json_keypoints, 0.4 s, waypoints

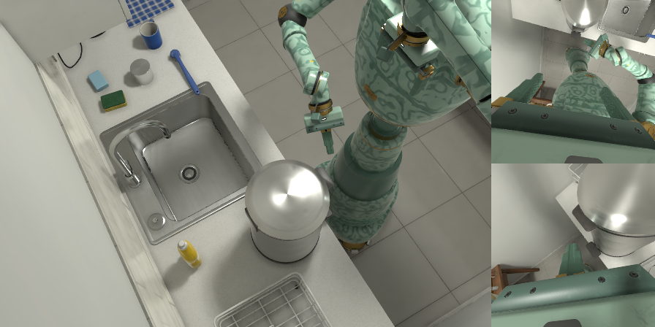R 330 79 381, 14 70 -70, 91 -37 -19, 0. L 249 140 810, 0 0 -100, 0 -100 0, 110. Camera 776 520 1678, -14 -37 -92, -87 48 -6
{"right": {"points": [313.6, -4.4, 465.7, 320.9, 83.2, 383.4, 339.1, 75.8, 379.6]}, "left": {"points": [248.8, 140.3, 929.6, 248.8, 75.1, 809.7, 248.7, 205.1, 809.5]}}

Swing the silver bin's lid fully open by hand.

{"right": {"points": [317.8, -1.9, 442.8, 325.3, 85.7, 360.5, 343.5, 78.3, 356.8]}, "left": {"points": [248.8, 140.0, 929.2, 248.8, 74.8, 809.3, 248.7, 204.8, 809.1]}}
